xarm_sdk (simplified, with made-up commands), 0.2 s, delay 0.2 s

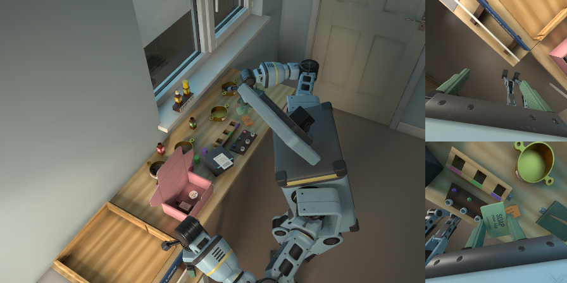R 279 -521 1000, 9 4 -100, 30 -96 -1, 45. L 459 384 1115, 0 0 -100, 0 -100 0, 110. Base. Camera 291 927 2362, 8 -66 -75, -100 -6 -6
right.set_servo_cartesian([278.7, -521.2, 1000.1, -179.5, -5.6, 17.2])
right.set_gripper_position(344)
left.set_servo_cartesian([458.8, 384.0, 1115.2, 180.0, -0.1, -0.1])
left.set_gripper_position(850)
base.move(0.0, 0.0, 0.0)

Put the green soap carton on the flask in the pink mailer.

right.set_servo_cartesian([325.0, -429.2, 1003.2, -179.8, -5.2, 10.8])
right.set_gripper_position(318)
left.set_servo_cartesian([458.9, 384.0, 1114.3, 180.0, -0.1, -0.1])
base.move(-0.1, -0.1, 0.0)
